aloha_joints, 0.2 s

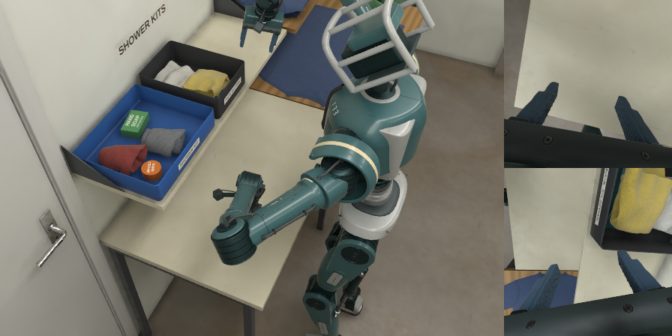R joints 120 40 -87 103 -74 100 -48, 440 -155 1286, 22 0 -97, 90 38 20, 80. L joints 89 63 -123 134 -124 65 -96, 313 241 929, 13 1 -99, 8 -100 0, 80. Torso joints 501. Base. Camera -107 1062 2255, 28 -59 -76, -91 -41 -1
[1.554, 1.106, -2.153, 2.339, -2.158, 1.141, -1.674, 0.72, 2.089, 0.695, -1.525, 1.795, -1.297, 1.750, -0.831, 0.72, 0.501, 0.000, 0.000, 0.000]

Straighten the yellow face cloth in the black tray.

[1.554, 1.106, -2.153, 2.340, -2.159, 1.141, -1.673, 0.72, 2.074, 0.824, -1.510, 1.895, -1.270, 1.792, -0.934, 0.72, 0.501, 0.000, 0.000, 0.000]
